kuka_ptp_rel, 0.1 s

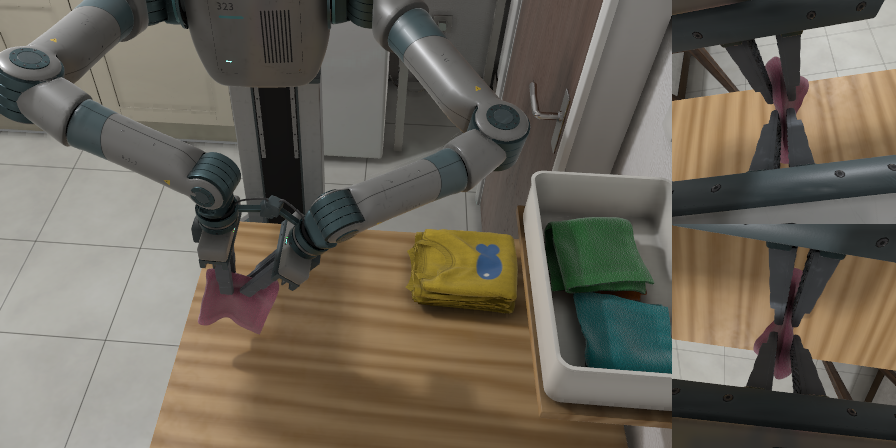R joints 102 15 -109 90 101 -76 -13, 619 -24 188, -1 -3 -100, 100 -7 -1, 19. L joints 79 35 -85 96 104 -57 -40, 621 15 180, -4 -63 -77, -100 7 0, 9. Torso joints 725. Base. Camera 1388 198 1184, -68 -2 -74, -2 100 -1

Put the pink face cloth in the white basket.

R: PTP_REL {A1 -0.06, A2 0.17, A3 0.10, A4 0.05, A5 0.03, A6 0.11, A7 -0.07}
R: GRIP(37.6)
L: GRIP(4.3)
